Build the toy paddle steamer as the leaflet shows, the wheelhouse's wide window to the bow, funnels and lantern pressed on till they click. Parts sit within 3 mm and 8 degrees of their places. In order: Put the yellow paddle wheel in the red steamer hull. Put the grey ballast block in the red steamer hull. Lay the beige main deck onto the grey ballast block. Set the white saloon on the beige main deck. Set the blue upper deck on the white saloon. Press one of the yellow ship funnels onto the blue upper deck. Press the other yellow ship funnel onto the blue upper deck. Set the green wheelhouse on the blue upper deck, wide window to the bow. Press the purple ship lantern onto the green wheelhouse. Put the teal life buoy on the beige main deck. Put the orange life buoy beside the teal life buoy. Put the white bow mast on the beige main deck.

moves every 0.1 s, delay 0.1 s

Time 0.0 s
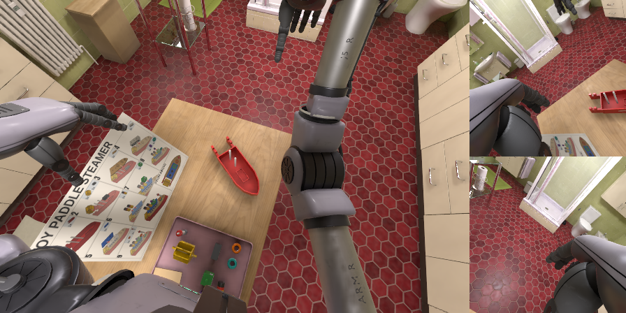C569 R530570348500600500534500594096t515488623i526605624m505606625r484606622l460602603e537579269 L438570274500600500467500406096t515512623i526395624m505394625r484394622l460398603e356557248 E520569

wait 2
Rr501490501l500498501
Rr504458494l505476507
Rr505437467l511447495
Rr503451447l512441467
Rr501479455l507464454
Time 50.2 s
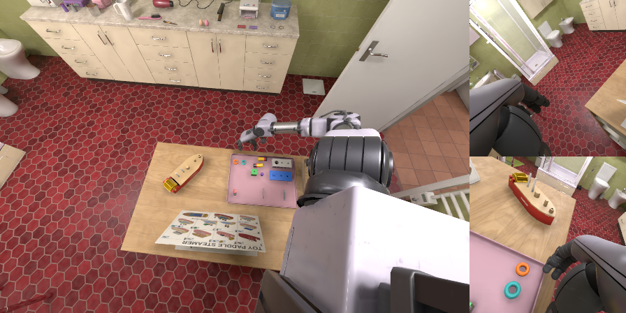C565 R518717363513597479402515510060t515510624i524584626m505584626r489540566l473538559e589619334 L457571173500600500594500466096t515512623i526395624m505394625r484394622l460398603e482558092 E431565

R530506493494472499500
R530506493494472500500
R530507493495473500500
R529507492495473500500
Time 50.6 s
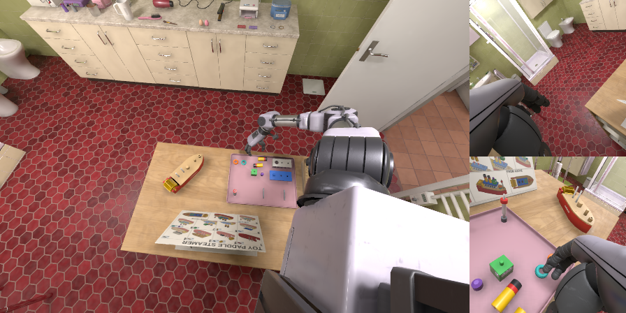C565 R531720360521596479406514469060t515510624i524584626m505584626r489540566l473538559e587617337 L457571173500600500594500466096t515512623i526395624m505394625r484394622l460398603e482558092 E431565

R530508491495473500500
R530508492495473499500
R530509492495472499500
R530509492495472499500
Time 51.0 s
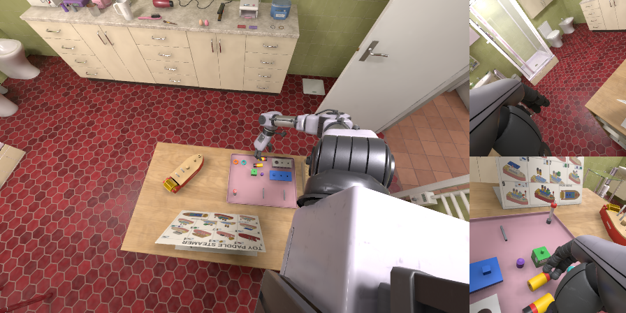C565 R544723357529594483425511435060t515510624i524584626m505584626r489540566l473538559e583621336 L457571173500600500594500466096t515512623i526395624m505394625r484394622l460398603e482558092 E431565

R530509491495473499500
R531509491495472499500
R530510491495472499500
R529511492496473499500
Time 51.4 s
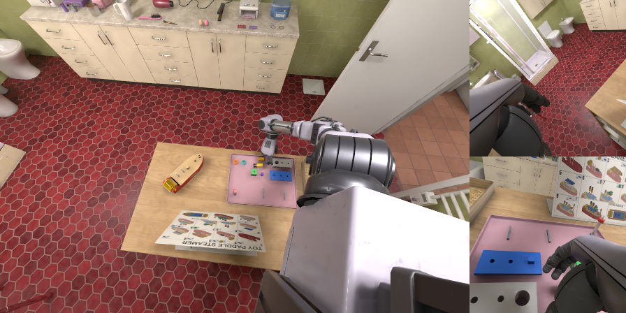C565 R557727354534593489456506410060t515509624i524584626m505584626r489540566l473538559e579627332 L457571173500600500594500466096t515512623i526395624m505394625r484394622l460398603e482558092 E431565

R527511492496476499500
R524510493496479499500
R516508495498485499500
R510506497499490499500
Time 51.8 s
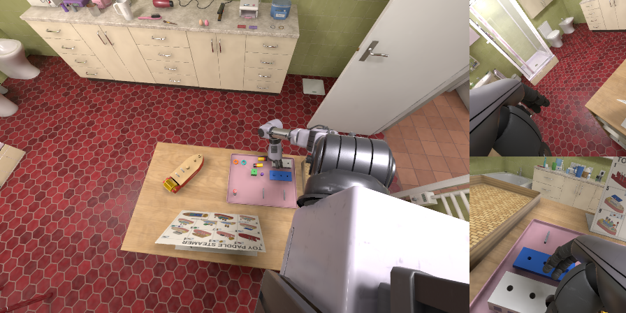C565 R567731351536593496488500401060t515509624i524584626m505584626r489540566l473538559e577632327 L457571173500600500594500466096t515512623i526395624m505394625r484394622l460398603e482558092 E431565

R506503499
hold
hold
hold
R500503499
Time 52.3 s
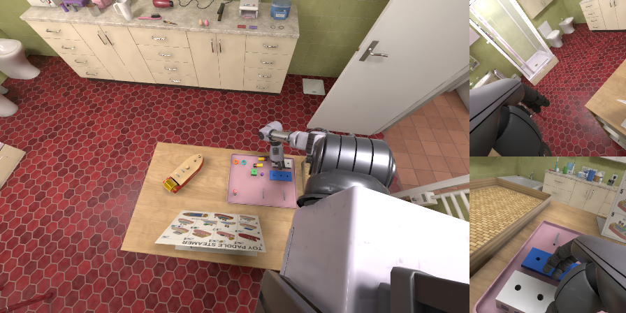C565 R569732351537593498494500400060t515509624i524584626m505584626r489540566l473538559e576634325 L457571173500600500594500466096t515512623i526395624m505394625r484394622l460398603e482558092 E431565

R500505499500499500500
R501509500
R502512500
R502512500
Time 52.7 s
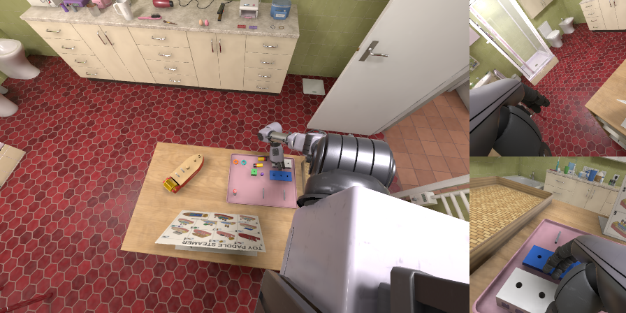C565 R570735351537593498494500400060t515509624i524584626m505584626r489540566l473538559e574635324 L457571173500600500594500466096t515512623i526395624m505394625r484394622l460398603e482558092 E431565

R501508499
R501504500
hold
R500500500
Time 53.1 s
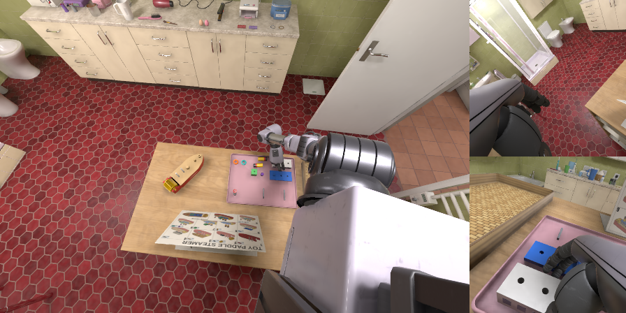C565 R570738350537593498494500400060t515509624i524584626m505584626r489540566l473538559e569638324 L457571173500600500594500466096t515512623i526395624m505394625r484394622l460398603e482558092 E431565

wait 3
Rt500505500i500497500m500496500
Rt500506500i500495500m500495500
Rt500506500m500495500
Rt500504500i500495500m500494500
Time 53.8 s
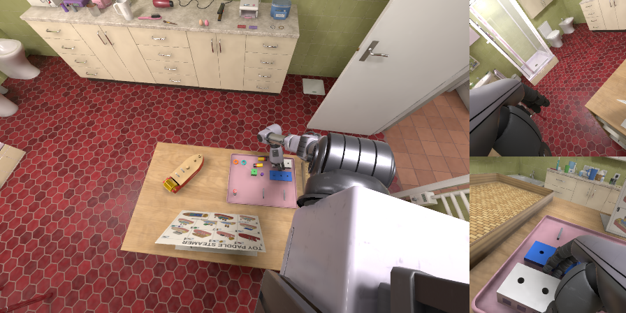C565 R570738350537593498494500400053t515513624i524582626m505581626r489540566l473538559e569638324 L457571173500600500594500466096t515512623i526395624m505394625r484394622l460398603e482558092 E431565

Rt500499500i500495500m500494500
Rt500500499i500499500m500499499
Rt501516498i500494499m500494498r500500499l500500499
Rt502533493i499488498m500488496r500500497l500500497
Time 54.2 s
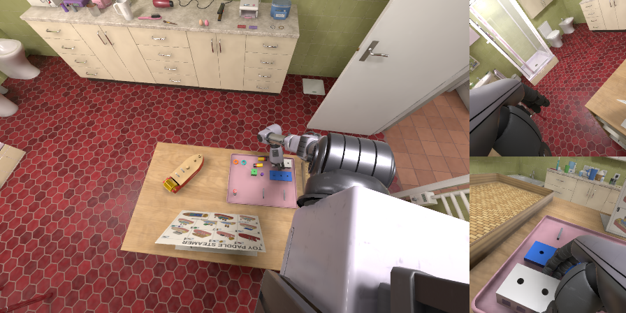C565 R570738350537593498494500400050t515512624i523578626m505577626r489540566l473538559e569638324 L457571173500600500594500466096t515512623i526395624m505394625r484394622l460398603e482558092 E431565

Rt503541488i499482496m500481494
Ri499481496r500500497l500500498
R499498500t505540487i498479495m500478493r500500497l500500498
R498495500500501500500l500500498
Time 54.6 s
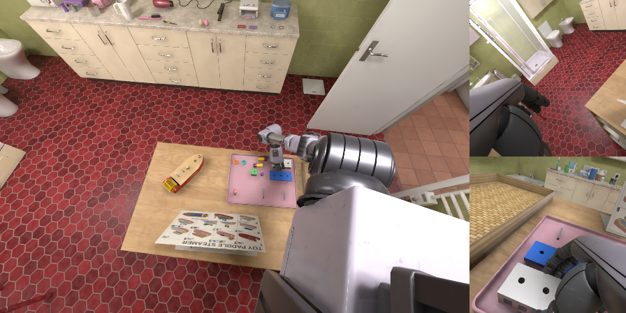C565 R570738350537593498494500400046t514517624i523578625m505578625r489540563l473538556e569638324 L457571173500600500594500466096t515512623i526395624m505394625r484394622l460398603e482558092 E431565

R493488500500504500500r500500497l500500498
R484481500500507500500
R472476499500512500500m500479493r500501497l500501498
R459475497500518500500
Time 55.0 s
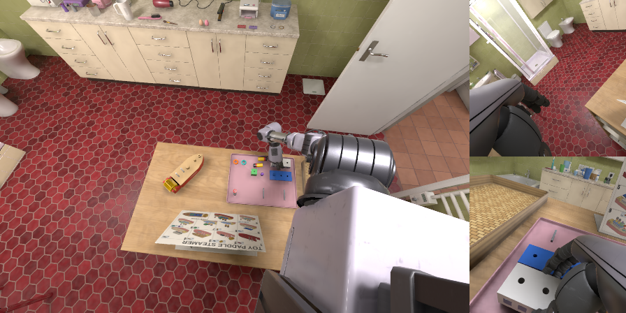C565 R567733350537593496489500401046t514517624i523577625m505577625r489540559l473538554e574635325 L457571173500600500594500466096t515512623i526395624m505394625r484394622l460398603e482558092 E431565

R449478496500522500500
R441482495499526500500r500501499l500501498
R438488495499527500500
R436490495500528500500
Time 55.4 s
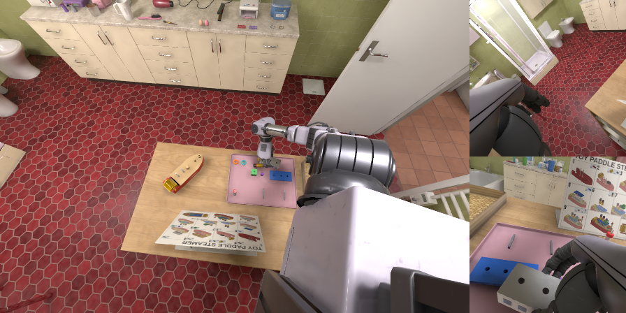C565 R547724348535593486461501408046t514517624i523577625m505577625r488541557l473539552e576631330 L457571173500600500594500466096t515512623i526395624m505394625r484394622l460398603e482558092 E431565

R436491495500528501500r500501499l500501500
R434491495500529501500
R434491495500529501500
R434491494500529501500
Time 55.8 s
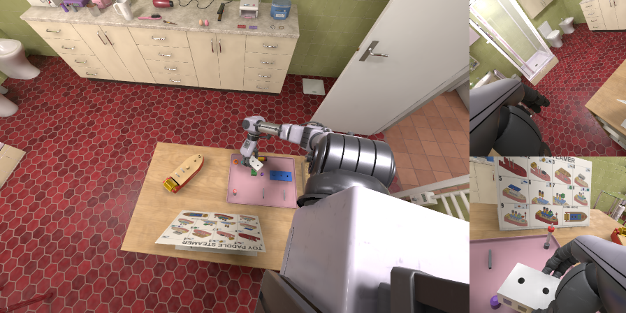C565 R521720345527592473428501430046t514517624i523577625m505577625r488542556l472540551e571632330 L457571173500600500594500466096t515512623i526395624m505394625r484394622l460398603e482558092 E431565

R435491493500529501500
R436491494500529501500
R434491494500529501500
R434491494500529501500
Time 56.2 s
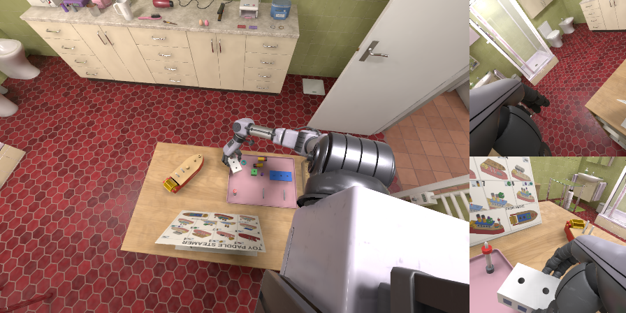C565 R494716341514592465407501464046t514517624i523577625m505577625r488542556l472540551e567637326 L457571173500600500594500466096t515512623i526395624m505394625r484394622l460398603e482558092 E431565

R435492493501528501500
R435492493501529501500
R436493493501529501500t506540486r500501500
R435493493501529500500
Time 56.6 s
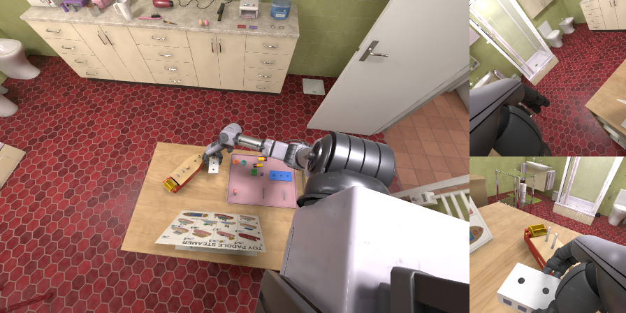C565 R467713338499592462400501504046t514517624i523577625m505577625r488542556l472540551e557645316 L457571173500600500594500466096t515512623i526395624m505394625r484394622l460398603e482558092 E431565

R435494493501528500500
R436495493501528500500
R443499493501525500500
R452501493501521501500
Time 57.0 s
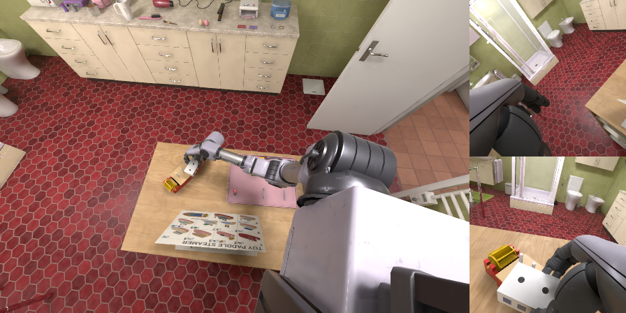C565 R440710335484592465410501543045t516517624i523577625m505577625r488543556l472540551e538650301 L457571173500600500594500466096t515512623i526395624m505394625r484394622l460398603e482558092 E431565

R465503496502515500500
R478504497502509500500
R489503498501505500500
R496502499
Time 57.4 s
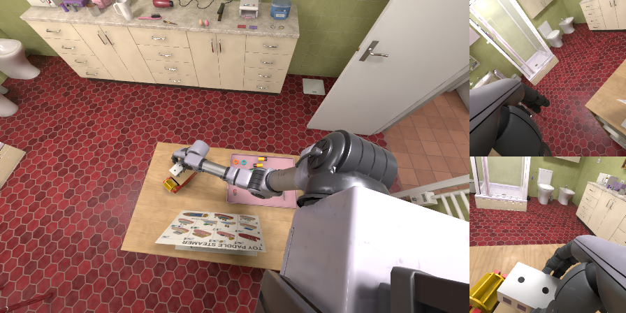C565 R424711333477593470422500562045t516517624i523577625m505577625r488543556l472540551e524649292 L457571173500600500594500466096t515512623i526395624m505394625r484394622l460398603e482558092 E431565

hold
hold
hold
R501501500
R501503499501499500500
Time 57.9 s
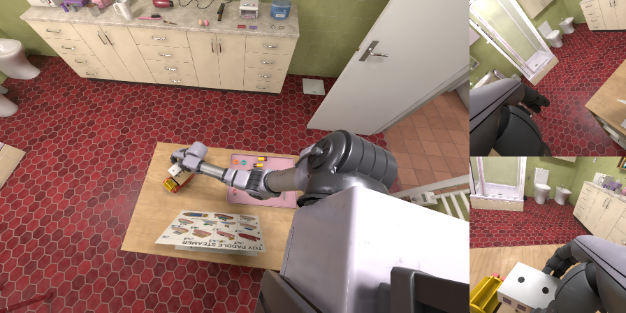C565 R423712333476593471423500564045t516517624i523577625m505577625r488543556l472540551e522649291 L457571173500600500594500466096t515512623i526395624m505394625r484394622l460398603e482558092 E431565

R501506499
R500507500
R500511500
R500516500
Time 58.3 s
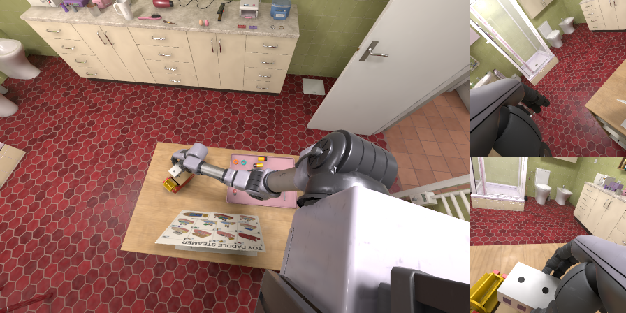C565 R424714332476593471422500563045t516517624i523577625m505577625r488543556l472540551e522649291 L457571173500600500594500466096t515512623i526395624m505394625r484394622l460398603e482558092 E431565

R500520500
R500521500
R500520500
R500519500
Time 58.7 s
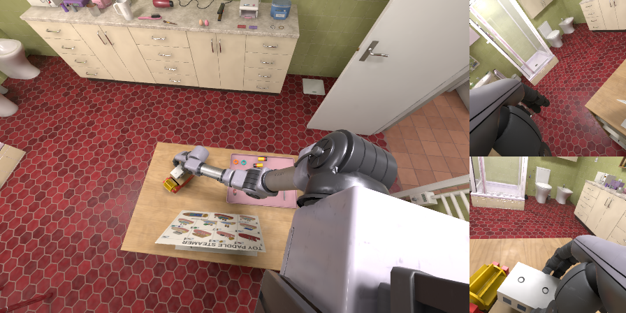C565 R424722332476593471422500563045t516517624i523577625m505577625r488543556l472540551e519648292 L457571173500600500594500466096t515512623i526395624m505394625r484394622l460398603e482558092 E431565

R500513500
R500507500
R500503500
hold
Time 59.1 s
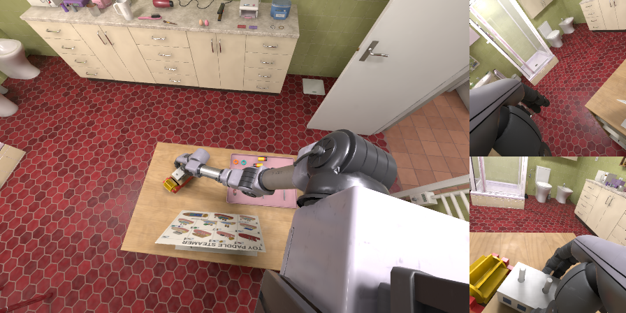C565 R424727332476593471422500563045t516517624i523577625m505577625r488543556l472540551e516647293 L457571173500600500594500466096t515512623i526395624m505394625r484394622l460398603e482558092 E431565

hold
Rt502531492i499484497m500485496
R500499500t500511498i500495499m500495499
Rt500499500i500501500m500501500
hold
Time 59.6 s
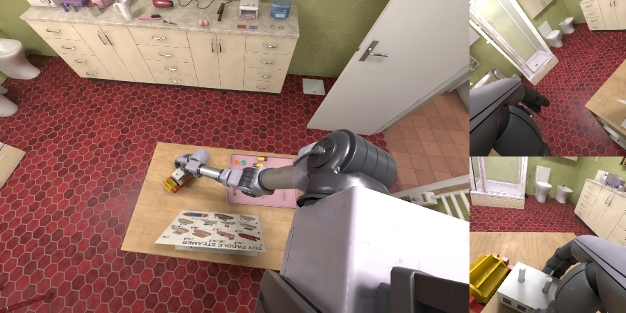C565 R424727332476593471422500563047t515516624i523578625m505578625r488543556l472540551e516647293 L457571173500600500594500466096t515512623i526395624m505394625r484394622l460398603e482558092 E431565

R500500500t501500500i500501500
Rt501500500m500501500
Rt500498500i500503500m500503500
Rt500494500i501506500m500507500r500499503l500499502
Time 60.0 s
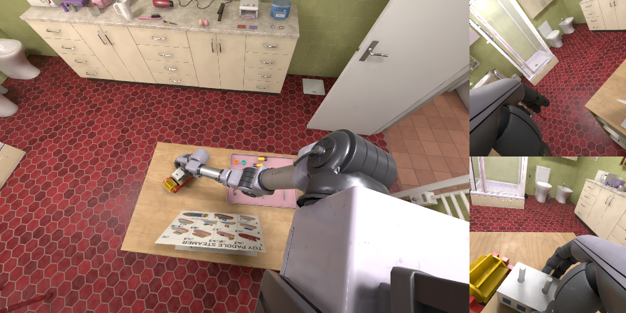C565 R424727332476593471422500563051t516514624i523580625m505580625r488543556l472540551e516647293 L457571173500600500594500466096t515512623i526395624m505394625r484394622l460398603e482558092 E431565

R501497501t499492500i501509500m500509500r500497506l500499504
R503492501500499500500t499491500i501510500m500510500r500497507l500499504
R509483501500496500500m500506500r500498506l500499505
R517474501501493501500t500498500i500502500m500501500r500500504
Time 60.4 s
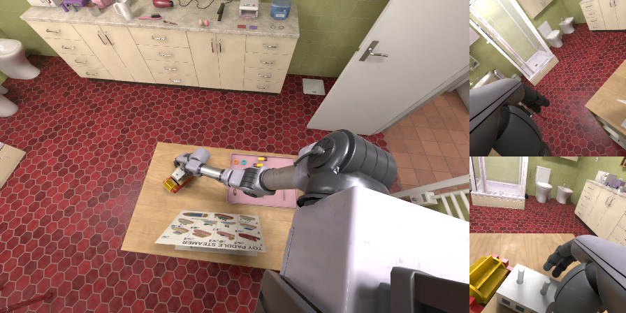C565 R424725333477593471422499562071t515505624i524591625m505590626r489540562l473539555e517647293 L457571173500600500594500466096t515512623i526395624m505394625r484394622l460398603e482558092 E431565

R530472501502488501500i500499500l500499503
R541474499503482502500i500498500l500499502
R551483499504477502500r500500501
R556493498504474502500
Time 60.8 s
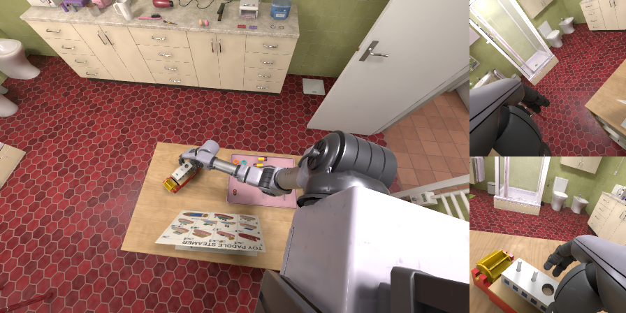C565 R438714333480594471411495545071t515504624i524590625m505590626r489540565l473538559e534651295 L457571173500600500594500466096t515512623i526395624m505394625r484394622l460398603e482558092 E431565

R562501498505472502500
R562506498505472503500
R562508498504472502500
R562508498504472502500
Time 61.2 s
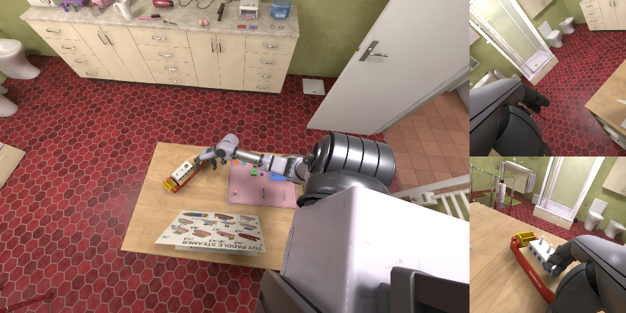C565 R463715332488596473401490508071t515504624i524590625m505590626r489540566l473538559e558649306 L457571173500600500594500466096t515512623i526395624m505394625r484394622l460398603e482558092 E431565

R563508498504472502500
R562508498504473502500
R562508498505473502500
R561508499505473502500
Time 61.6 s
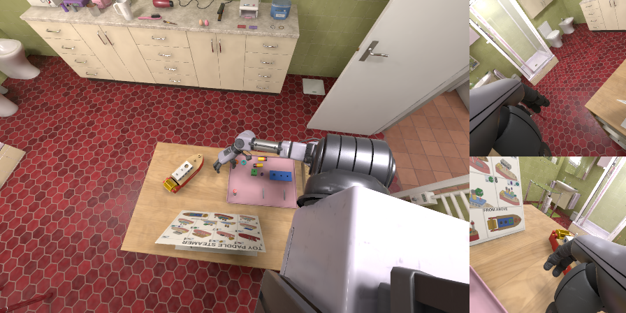C565 R489718332496597477406488468071t515504624i524590625m505590626r489540566l473538559e575639317 L457571173500600500594500466096t515512623i526395624m505394625r484394622l460398603e482558092 E431565

R562509498505473502500
R563509499505472502500
R563509498504472502500
R562508499505473502500
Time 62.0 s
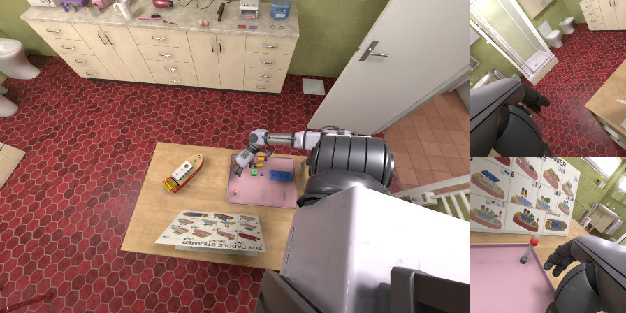C565 R515721331500599484426489433071t515504624i524590625m505590626r489540566l473538559e586629325 L457571173500600500594500466096t515512623i526395624m505394625r484394622l460398603e482558092 E431565

R564509498505473502500
R563509498505473501500
R562510498505473501500
R562512498505473502500
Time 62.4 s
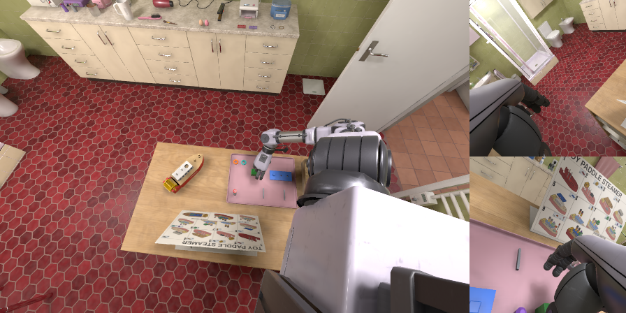C565 R541725331501600492458493409071t515504624i524590625m505590626r489540566l473538559e594622327 L457571173500600500594500466096t515512623i526395624m505394625r484394622l460398603e482558092 E431565

R555513498505476502500
R546514497504480501500
R531513499503487500500
R518510499502492500500
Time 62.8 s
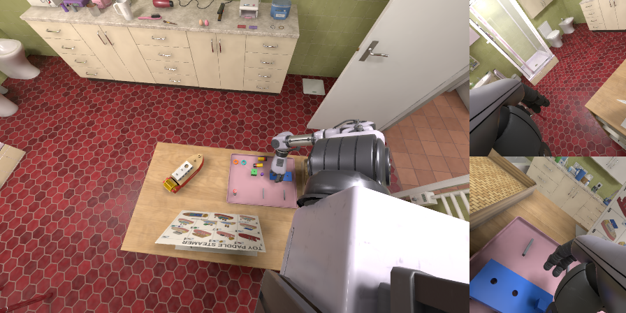C565 R563730331500600498489498401071t515504624i524590625m505590626r489540566l473538559e599619325 L457571173500600500594500466096t515512623i526395624m505394625r484394622l460398603e482558092 E431565

R507506500
hold
hold
hold
R500503500
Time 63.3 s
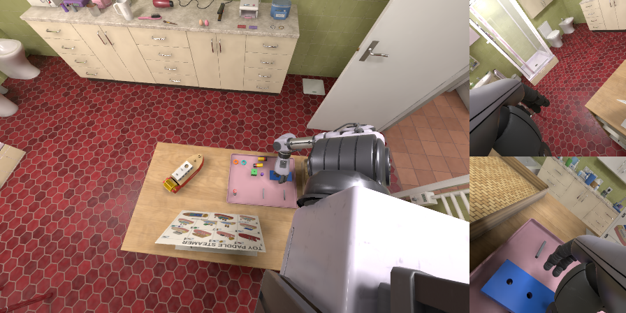C565 R566732331500600500494500400071t515504624i524590625m505590626r489540566l473538559e600620322 L457571173500600500594500466096t515512623i526395624m505394625r484394622l460398603e482558092 E431565

R500507501
R500513501
R500516501
R499515500
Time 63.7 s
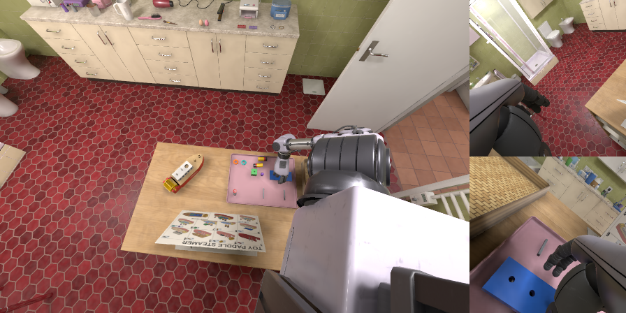C565 R566735331500600500494500400071t515504624i524590625m505590626r489540566l473538559e598623321 L457571173500600500594500466096t515512623i526395624m505394625r484394622l460398603e482558092 E431565

R499511500
hold
hold
hold
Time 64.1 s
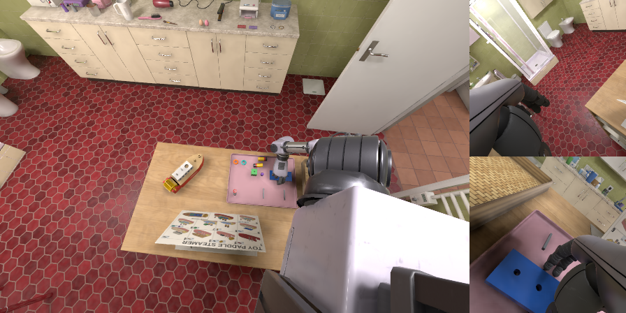C565 R566740331500600500494500400071t515504624i524590625m505590626r489540566l473538559e594628318 L457571173500600500594500466096t515512623i526395624m505394625r484394622l460398603e482558092 E431565

Rt500503500i500496500m500497500
Rt500505500i499494500m500495500
Rm500495500
Rt500504500i499495500m500495500
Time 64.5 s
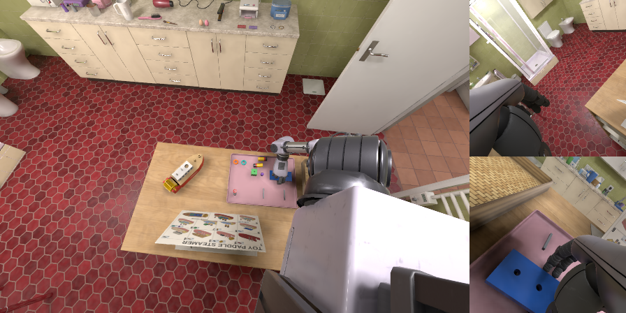C565 R566740331500600500494500400064t515507624i524585625m505586626r489540566l473538559e595628318 L457571173500600500594500466096t515512623i526395624m505394625r484394622l460398603e482558092 E431565

Rt500504500i499495500m500495500
Rt500504500i500495500m500495500
Rt500504500i500495500m500495500
Rt500499500i500499500m500499500
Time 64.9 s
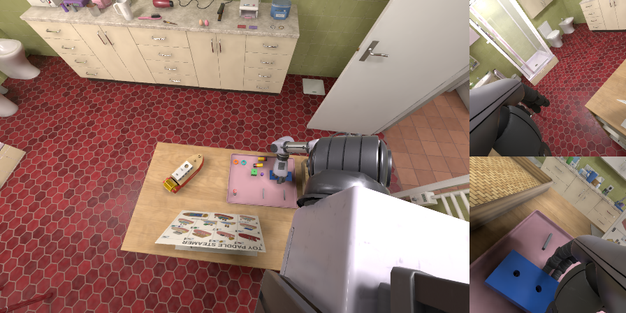C565 R566740331500600500494500400056t515510624i524581625m505581626r489540566l473538559e595628318 L457571173500600500594500466096t515512623i526395624m505394625r484394622l460398603e482558092 E431565

Rt501515498i500494499m500494498r500500499l500500499
Rt502531494i499487498m500487496r500500497l500500497
Rt503542489i498481496m500481494
Rt503539490i498480497r500500497l500500498
R499499500t504541489i498478496m500479494r500500497l500500498
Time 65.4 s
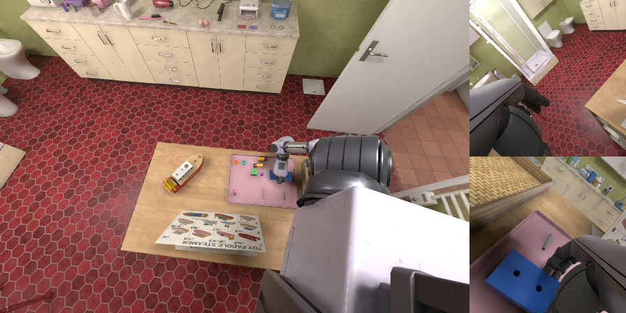C565 R566740331500600500494500400052t515513624i523580625m505580625r489540564l473538557e595628318 L457571173500600500594500466096t515512623i526395624m505394625r484394622l460398603e482558092 E431565

R497496500500501499500l500500498
R491490500500504499500r500500497l500500498
R483485501500508500500
R471480501500513501500t505542488r500501497l500501498
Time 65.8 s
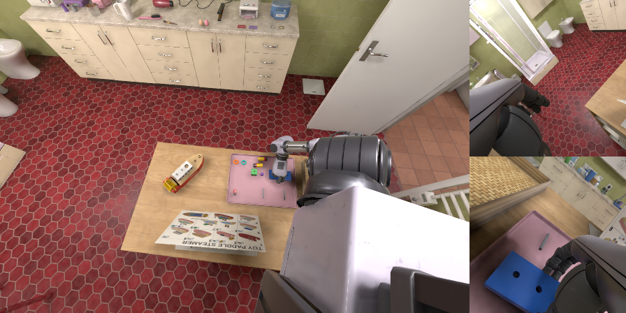C565 R564738331501600500491500400052t514512624i523579625m505579625r489540560l473538554e595627319 L457571173500600500594500466096t515512623i526395624m505394625r484394622l460398603e482558092 E431565

R458476502500519501500
R449476502500523500500
R443479503500526500500r500501498l500501498
R440484502500527501500
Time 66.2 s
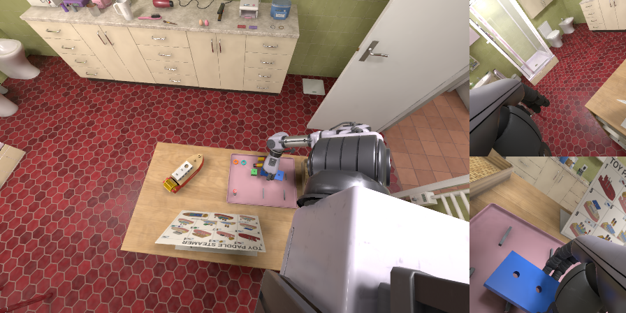C565 R548729332501600500467501406052t514512624i523579625m505579625r488541557l473539553e597621325 L457571173500600500594500466096t515512623i526395624m505394625r484394622l460398603e482558092 E431565

R438488503500528501500
R437491502500528501500
R437492502500528501500
R437492502500528501500
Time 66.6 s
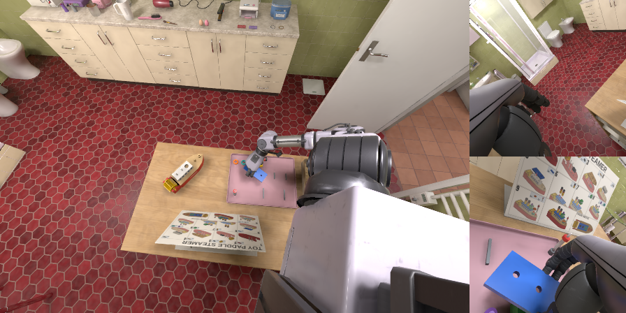C565 R523723332501600500433501425052t514512624i523579625m505579625r488542556l472539551e593625324 L457571173500600500594500466096t515512623i526395624m505394625r484394622l460398603e482558092 E431565

R438492503501528501500
R437492503501529501500
R438493502501528500500
R438493503501528500500
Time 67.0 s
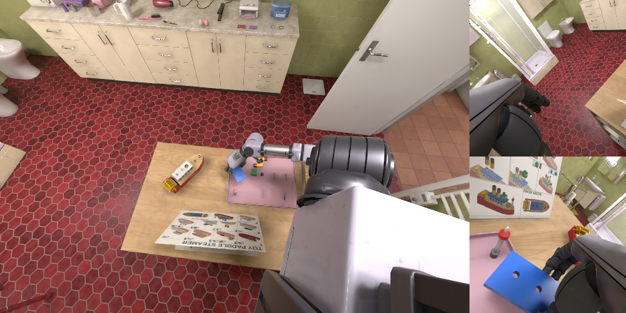C565 R497720333500600500409500458052t514512624i523579625m505579625r488542556l472539551e584638313 L457571173500600500594500466096t515512623i526395624m505394625r484394622l460398603e482558092 E431565

R437493503501528501500t506542488r500501500l500501500
R438493502501528501500
R437493502501528500500
R437493502501528500500
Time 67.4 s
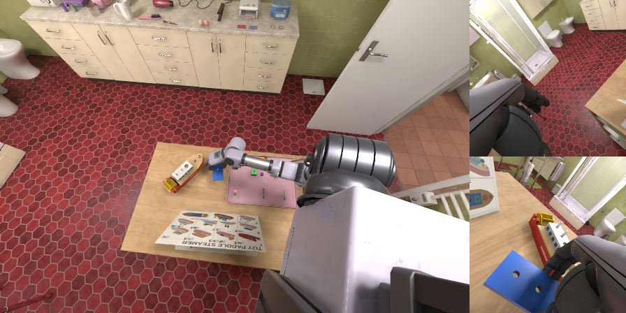C565 R471717334500600499400500497052t515512624i523579625m505579625r488543556l472540551e565650299 L457571173500600500594500466096t515512623i526395624m505394625r484394622l460398603e482558092 E431565

R438494502501528500500
R439495502501528500500
R439497502501527500500
R447499501502523500500
